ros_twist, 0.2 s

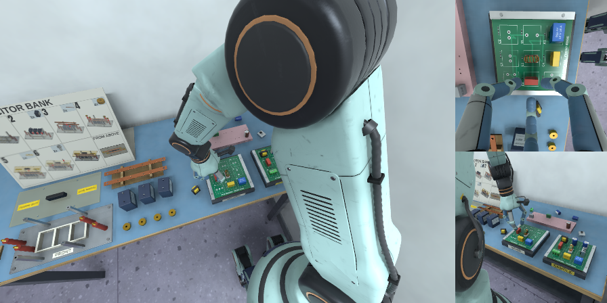R 340 158 875, 1 -19 -98, -88 46 -10, 37, tips 0 -26 147, 23 14 146, -22 13 146. Base. Camera 40 191 1490, 52 -15 -84, -28 -96 0

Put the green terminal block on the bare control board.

twist: {linear: {x: -0.001, y: 0.000, z: 0.026}, angular: {x: 0.00, y: 0.00, z: 0.00}}
gripper: {position: 0.037}
thumb: {thumb_x: 0.000, thumb_y: 0.000, thumb_z: 0.000}
index: {index_x: 0.000, index_y: 0.000, index_z: 0.000}
middle: {middle_x: 0.000, middle_y: 0.000, middle_z: 0.000}
cmd_vel: {linear: {x: 0.000, y: 0.000}, angular: {z: 0.00}}
